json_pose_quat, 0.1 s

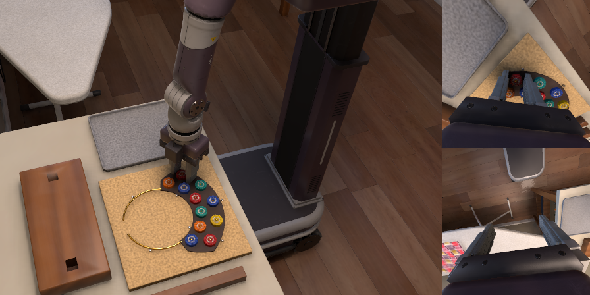R 319 -145 234, 0 0 -100, 0 100 0, 94. L 403 318 28, 1 0 -100, -55 83 0, 32. Base. Camera 639 991 924, -29 -60 -75, -93 36 7
{"right": {"position": [0.319, -0.145, 0.234], "rotation": [0.001, 0.000, -1.000, 0.000], "gripper": 0.094}, "left": {"position": [0.403, 0.318, 0.028], "rotation": [0.003, -0.289, 0.957, 0.001], "gripper": 0.032}, "base": [0.000, 0.000, 0.000]}

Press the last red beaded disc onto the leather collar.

{"right": {"position": [0.318, -0.145, 0.234]}, "left": {"position": [0.403, 0.318, 0.043], "rotation": [0.005, -0.289, 0.957, 0.001]}}
